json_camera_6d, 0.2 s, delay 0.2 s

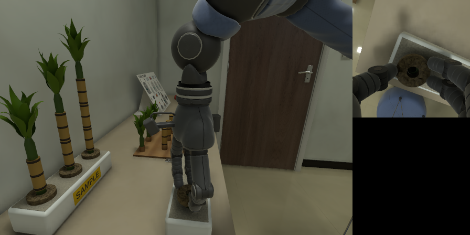R 27 143 359, -1 95 30, -21 -29 93, 44, tips 0 -32 176, 15 33 178, -15 35 178. Base. Camera 344, 1 -96 -29
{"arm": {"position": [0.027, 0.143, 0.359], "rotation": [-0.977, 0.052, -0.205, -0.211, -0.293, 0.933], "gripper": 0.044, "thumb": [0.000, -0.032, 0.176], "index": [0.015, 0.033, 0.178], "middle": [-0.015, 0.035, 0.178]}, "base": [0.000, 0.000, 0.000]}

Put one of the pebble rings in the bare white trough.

{"arm": {"position": [0.027, 0.148, 0.360], "rotation": [-0.977, 0.052, -0.205, -0.211, -0.293, 0.933], "gripper": 0.029, "thumb": [0.000, -0.021, 0.173], "index": [0.015, 0.024, 0.176], "middle": [-0.015, 0.026, 0.176]}, "base": [0.000, 0.000, 0.000]}
